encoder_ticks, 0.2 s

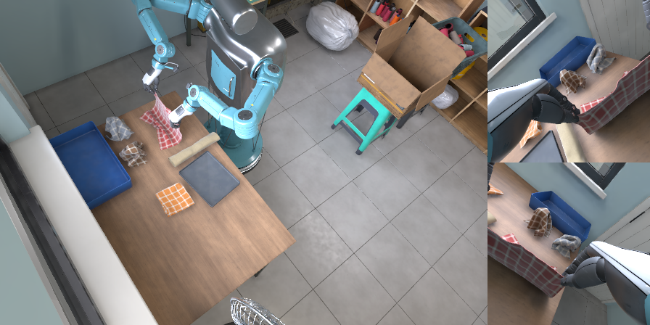R joints 117 40 -118 130 53 -68 105, 455 -130 155, -6 9 -99, 100 -4 -6, 0, tips 13 43 125, 17 52 125, 3 49 125. L joints 109 36 -110 126 52 -71 100, 464 91 153, -6 -9 -99, -100 4 5, 0, tips 17 -42 126, 26 -47 125, 5 -47 125. Torso joints 257. Base. Camera 932 908 1505, -39 -31 -87, -78 61 13
3381,2504,701,3533,2651,1272,3245,0,13,43,125,17,52,125,3,49,125,3293,2453,798,3481,2642,1240,3185,0,17,-42,126,26,-47,125,5,-47,125,257,0,0,2048

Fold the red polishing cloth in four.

3361,2504,695,3547,2631,1266,3264,0,18,66,116,19,37,119,4,43,122,3275,2451,792,3490,2632,1237,3197,0,17,-67,116,19,-36,119,5,-40,122,257,0,0,2048
